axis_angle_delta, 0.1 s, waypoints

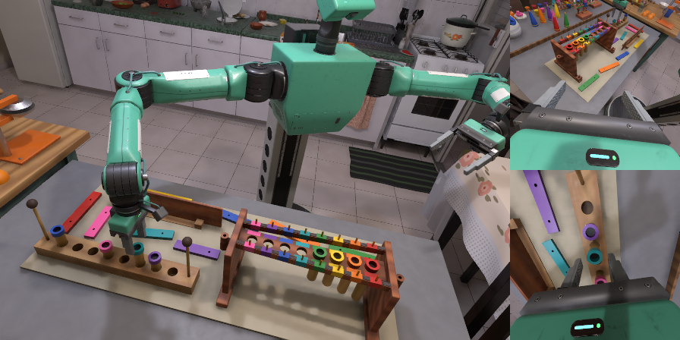R 477 -679 138, 1 0 -100, 87 -49 0, 50. L 544 186 358, 6 -81 -59, -100 -7 0, 110. Base. Camera 1070 -603 811, -75 29 -60, 29 95 10

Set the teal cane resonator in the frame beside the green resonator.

right position: -0.1 -0.1 -2.4; rotation: 0.18 0.98 0.12 0.4
left position: 0.0 0.0 0.0
base: 0.0 0.0 0.0
